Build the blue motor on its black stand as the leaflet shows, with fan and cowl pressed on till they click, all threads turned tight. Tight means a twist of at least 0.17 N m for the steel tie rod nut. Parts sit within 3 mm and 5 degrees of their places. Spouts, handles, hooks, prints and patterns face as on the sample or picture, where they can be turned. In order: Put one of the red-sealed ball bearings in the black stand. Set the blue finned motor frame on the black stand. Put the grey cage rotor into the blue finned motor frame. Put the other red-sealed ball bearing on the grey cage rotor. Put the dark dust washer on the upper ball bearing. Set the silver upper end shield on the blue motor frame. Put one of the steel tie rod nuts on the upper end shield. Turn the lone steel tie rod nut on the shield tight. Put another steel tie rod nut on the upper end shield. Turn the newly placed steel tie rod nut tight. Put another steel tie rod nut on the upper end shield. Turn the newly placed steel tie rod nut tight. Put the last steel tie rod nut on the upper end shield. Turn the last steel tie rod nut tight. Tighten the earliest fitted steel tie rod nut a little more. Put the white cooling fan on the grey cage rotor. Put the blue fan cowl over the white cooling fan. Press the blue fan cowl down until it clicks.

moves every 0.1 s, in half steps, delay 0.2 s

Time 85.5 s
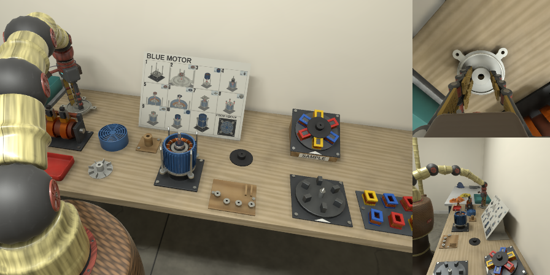C542 R370698516500600500569500428038e398585423

R502484496
R502472496
R502444496
R500422496502498501500
R499394497502494501500
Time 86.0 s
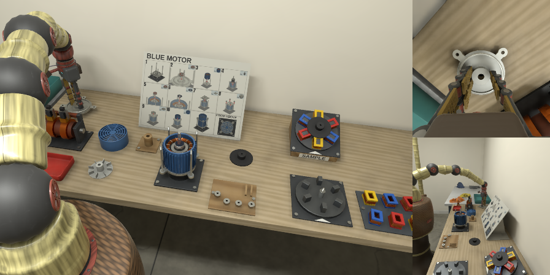C542 R370695516500600500569499428038e399581423

R500382496500490500500
R502376496500490500500
R506378494500488500500
R515382485498488499500
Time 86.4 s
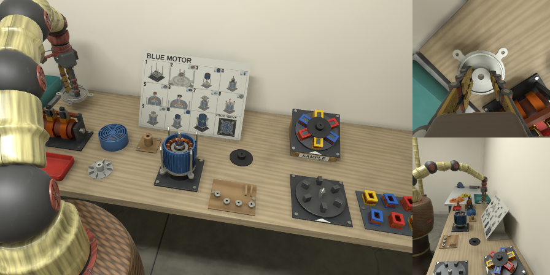C542 R370675516500600501573500431038e400568419

R528384477498488499500
R548398460500488500500
R567418447500488500500
R581444434500488500500
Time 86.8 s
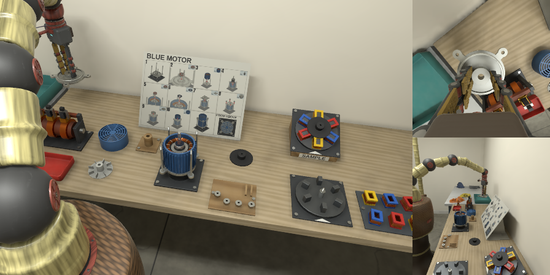C542 R374653513500600500578500437038e404553413

R588466429498488499500
R591484426498488499500
R592492429498488499500
R593494427498488499500
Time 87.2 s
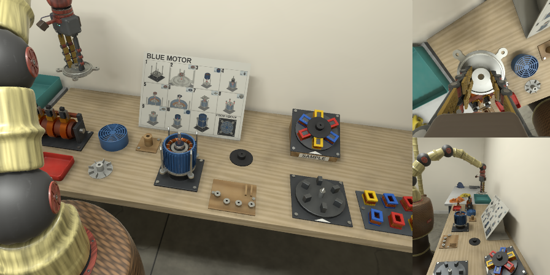C542 R390643501500600501583501444038e413536401

R593494427498488499500
R594494426498488499500
R594494426498488499500
R591494426498488499500
